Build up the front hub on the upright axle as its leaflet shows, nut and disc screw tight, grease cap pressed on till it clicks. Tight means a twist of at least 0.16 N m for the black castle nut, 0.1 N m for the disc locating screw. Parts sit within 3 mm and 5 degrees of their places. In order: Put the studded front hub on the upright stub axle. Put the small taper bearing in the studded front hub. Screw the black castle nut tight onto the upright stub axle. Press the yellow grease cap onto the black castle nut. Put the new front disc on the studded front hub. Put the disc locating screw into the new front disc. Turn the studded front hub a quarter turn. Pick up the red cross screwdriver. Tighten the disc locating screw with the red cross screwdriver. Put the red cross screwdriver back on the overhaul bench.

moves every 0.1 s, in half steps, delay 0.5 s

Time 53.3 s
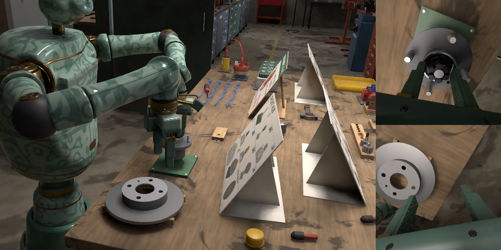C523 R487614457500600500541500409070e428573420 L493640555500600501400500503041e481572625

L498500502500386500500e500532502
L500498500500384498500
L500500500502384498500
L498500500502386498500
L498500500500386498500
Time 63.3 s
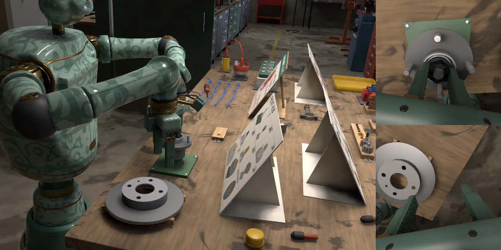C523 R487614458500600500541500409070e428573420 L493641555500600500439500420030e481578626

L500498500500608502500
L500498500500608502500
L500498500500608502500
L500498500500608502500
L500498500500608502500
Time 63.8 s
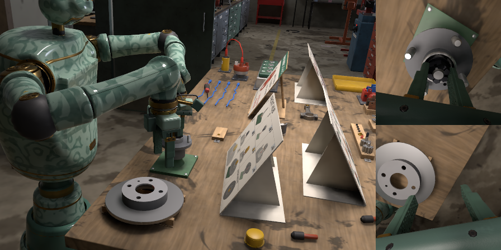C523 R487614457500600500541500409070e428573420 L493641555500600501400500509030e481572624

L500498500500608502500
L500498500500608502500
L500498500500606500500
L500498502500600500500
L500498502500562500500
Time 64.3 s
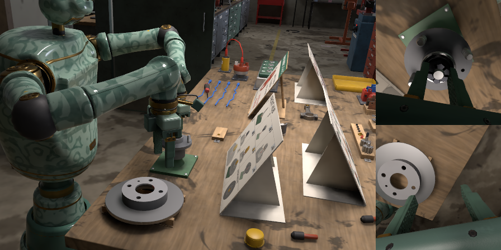C523 R487614457500600500541500409070e428573420 L493641555500600500455500589030e480567623

hold
hold
hold
L500498502502500500511
hold
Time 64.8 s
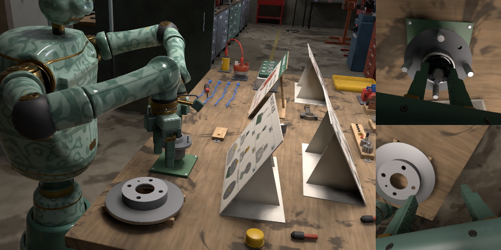C523 R487614457500600500541500409070e428573420 L493641554500600500547500589030e480563622

hold
hold
L498500500500474500500
L498500500500428500500
L500500500500394498500e503522508
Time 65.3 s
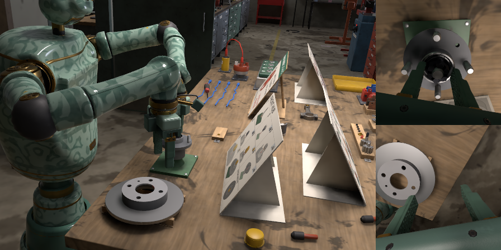C523 R487614457500600500541500409070e428573420 L493641555500600500550500587041e480563622

L500498500500386498500
L498500500500384498500
L498500500500384498500
L500500500498384498500
L500498502498386498500
L498498502500386500500
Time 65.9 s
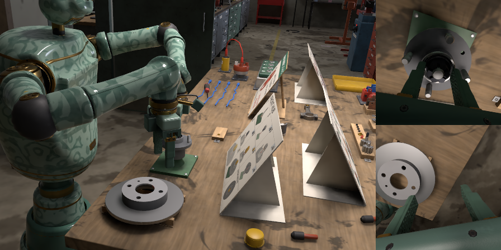C523 R487614457500600500541500409070e428573420 L493641555500600501506499600041e480565622

L498500500500384500500
L500500500500384498500
L500500500500384498500
L498500500500384500500
L498498500500386498500
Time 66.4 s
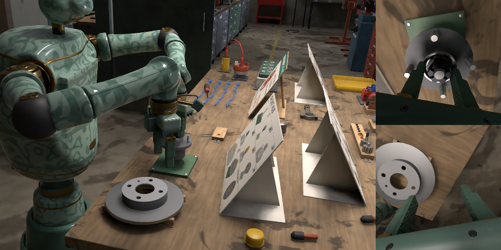C523 R487614457500600500541500409070e428573420 L493641555500600500414500551041e481570624

L498500500500386498500
L498500502500386500500
L500500502500384500500
L500500500502384498500
L498500498502386498500
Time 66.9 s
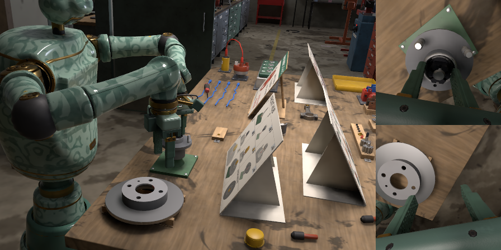C523 R487614457500600500541500409070e428573420 L493641555500600500415500447041e481575625

L498500498500386498500
L500498500500384498500
L500498502500384500500
L498500500500386500500
L498500500500386498500e496538497
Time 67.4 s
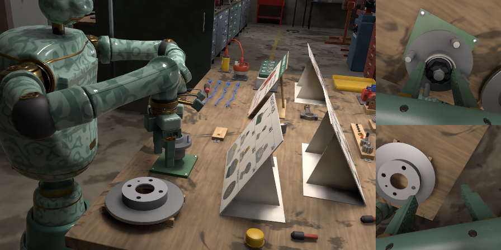C523 R487614458500600500541500409070e428573420 L493641555500600500508500400041e481582626

L498500500500410498500
L498500500500456500500
L500498500500490500478
hold
hold
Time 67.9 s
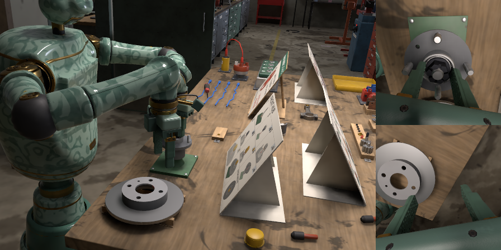C523 R487614458500600500541500409070e428573420 L493641555500600500592500461041e480589626

hold
hold
hold
L500500502500544500500
L500500502500590500500
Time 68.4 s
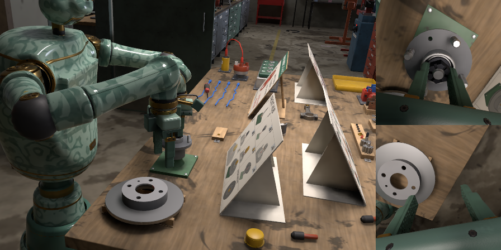C523 R487614457500600500541500409070e428573420 L493641554500600500600500500030e480594626

L500500502500606500500
L500500502500606502500
L500500502502606502500
L500500502502608500500
L500500500500608500500
L502500500500608500500
L502500500500608500500
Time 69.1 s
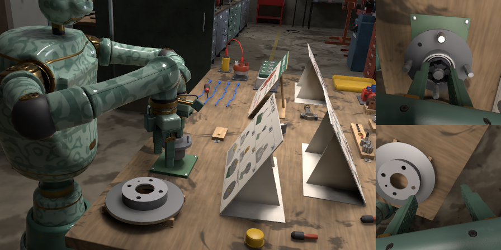C523 R487614457500600500541500409070e428573420 L493641554500600500587500450030e480589626

L502500500500608500500
L502500500500608500500
L502500500500606502500
L502500500500608502500
L502500500500608500500
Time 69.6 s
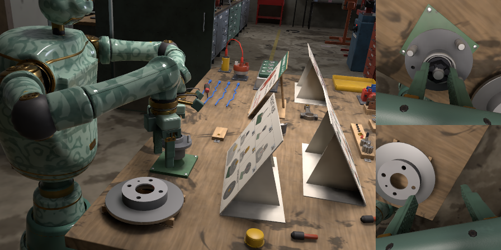C523 R487614458500600500541500409070e428573420 L493641555500600500504500400030e481582626

L502500500500606500500
L500500500500608500500
L500500500500608502500
L500500500500606502500
L500500500500608502500
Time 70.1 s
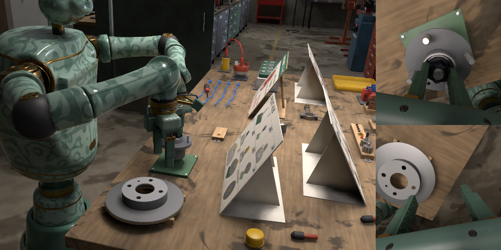C523 R487614458500600500541500409070e428573420 L493641555500600500418500443030e481575625

L500500500500604502500
L500500500500490500500
hold
hold
hold
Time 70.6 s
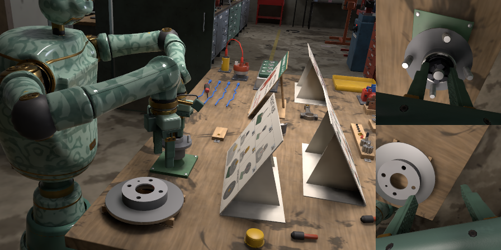C523 R487614457500600500541500409070e428573420 L493641555500600501408500538030e481569624

hold
R541524495506514487500 L500498500500502500519
R582550489512526473500 L500494500
R597560484512532467500 L500472500
R599558485511532465500 L498448502500500500500
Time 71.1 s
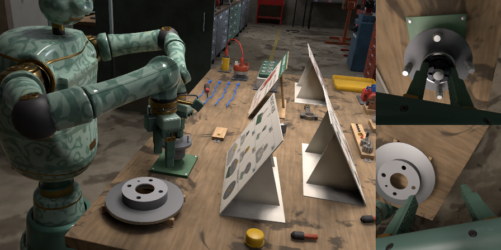C523 R487614458500600500541500409070e428573420 L493641555500600500415500552031e481569624

R595556486506530467500 L499434510500496498500
R593558486504528468500 L501434524500488500500
R588558487504524472500 L503440551500478500500
R580556488503518478500 L504452577500470500500
R571554493500510486500 L505472598500466500500
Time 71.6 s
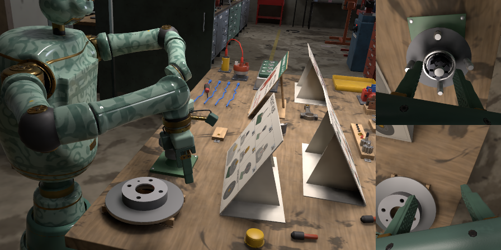C523 R504624455519598505523500403070e430579421 L493637554500600500415500552050e480567624

R563554496499506492500 L506490608502464502500
R561556498 L508498612502464502500
R555552497 L508500612500466500500
R532532500 L505502614502464500500
R510508501 L505500614502464500500
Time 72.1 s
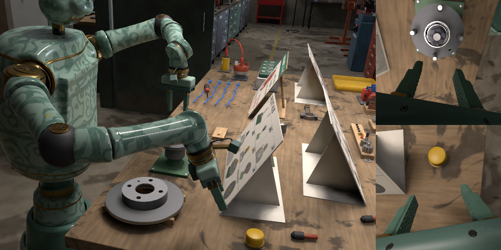C523 R528640450541591502502501400070e436591426 L494622567501600500407501536050e475558635

R500498500 L506500612502464500500
L507500604502468500500
L503502567502480500500
hold
hold
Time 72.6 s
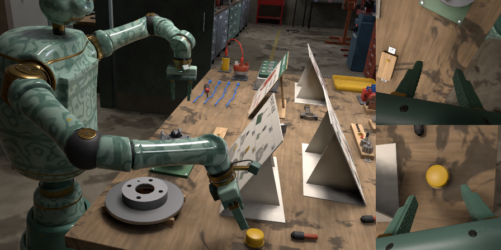C523 R541651450543590501501500400070e446598436 L496621598500600500400500503050e462560659

hold
R518526500
R534552500
R534558502
R526550499
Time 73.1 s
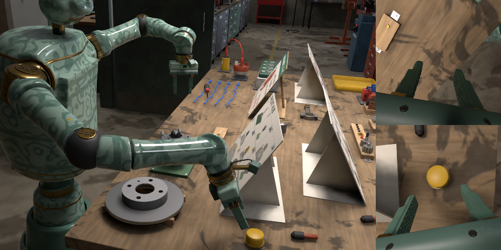C523 R541651450544590500501500400070e446598436 L497621615500600500401500485050e450564671

R520542501
R516536502
R510522501
R504506501
hold
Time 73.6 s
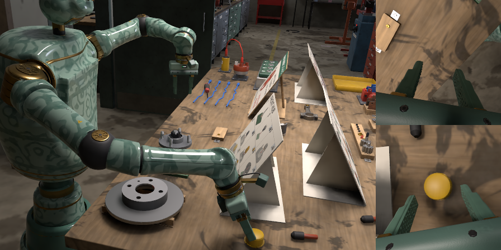C523 R547661449543590501501500400070e451602443 L498621615500600500401500485050e451563670

hold
hold
R500500500498500500466
hold
hold
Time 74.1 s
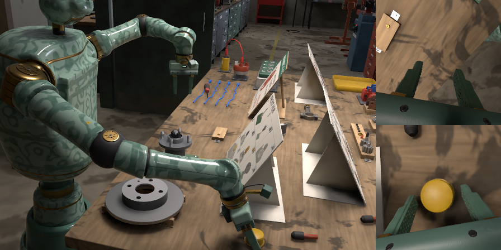C523 R550667449544590501501500400070e455605451 L497621615500600500401500485050e451563670

hold
hold
hold
hold
R498498500
R498496500
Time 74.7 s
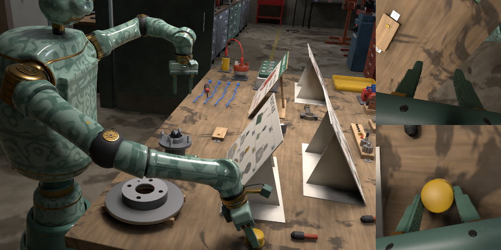C523 R550667449544590500501499400047e455605451 L497621615500600500401500485050e451563670

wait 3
R498470502
R492442503
R464432511502494500500
R432434525502490500500
R413434531502488500500
R407434534502488500500
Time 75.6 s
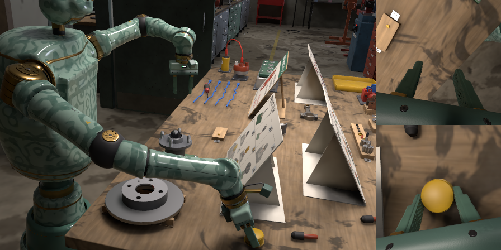C523 R550667449544590500501499400047e455605451 L497621615500600500401500485050e451563670

R408438540502488502500
R413442547502486502500
R420450556502486502500
R429456567502488502500
R439464583500488502500
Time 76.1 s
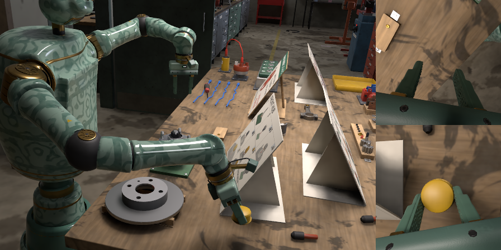C523 R538651454545589502506499400047e444598434 L497621615500600500401500485050e451563670

R445470596500486502500
R450476604502486500500
R453478611502488500500
R455480611502488502500
R459480612502486502500
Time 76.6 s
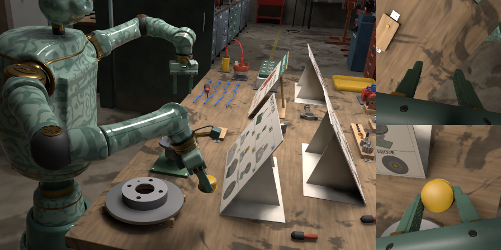C523 R515636468544589508517500401047e433591423 L497621615500600500401500485050e451563670

R463486614500486500500
R467490615500488500500
R475496614502488500500
R481500616502488500500
R487502617502488500500
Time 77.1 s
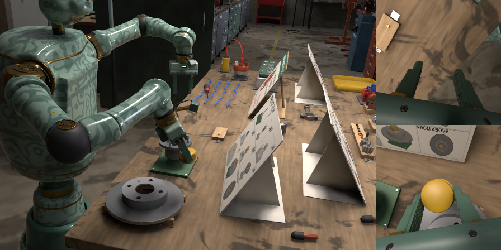C523 R502630496542590512528500404047e441590429 L497621615500600500401500485050e451563670

R489504618502486500500
R489506618502486500500
R490504610502488498500e532490593
R493502568e519484559
R497500522e506492519
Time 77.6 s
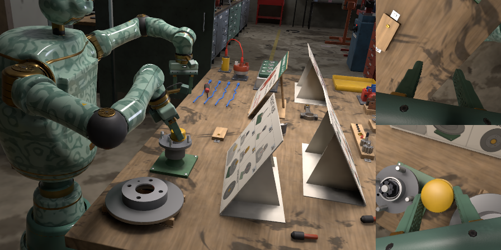C523 R495628526540590517539500408047e458589448 L497621615500600500401500485050e451563670

hold
hold
hold
hold
R500500498
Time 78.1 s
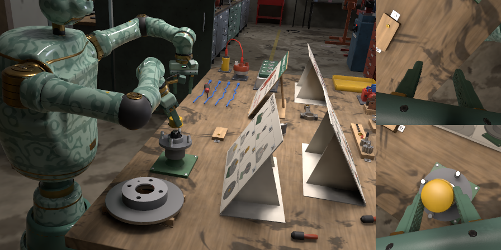C523 R493630554539590521548500412047e468588472 L497622615500600500401500485050e451563670

R501504494498500500500
R501506490
R501506490
R499508494500498502500
R499510496
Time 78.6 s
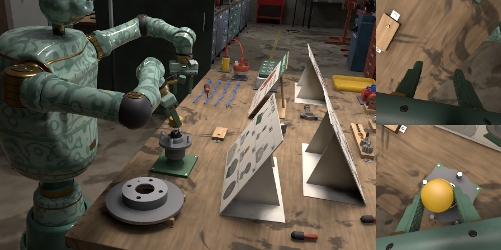C523 R493630555539590522548501412047e468588472 L497621615500600500401500485050e451564670

R501510496
R501510496
R500508498
R498510500
R498510502
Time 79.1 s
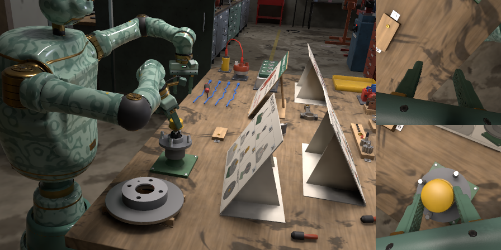C523 R494632553538590521549500413047e468588471 L497621615500600500401500485050e451564670

R498510500
R498510500
R498512500
R498510500
R500510500e500498500
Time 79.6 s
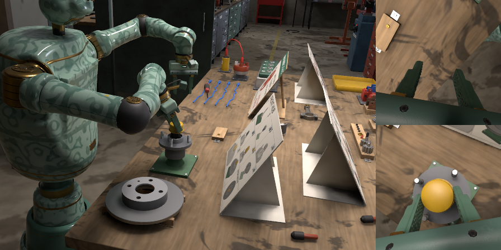C523 R494635552538590521549500413047e467590470 L497621615500600500401500485050e451564670

R500510500e500494500
R498510500e500498500
R498510500
R500512500
R500500500
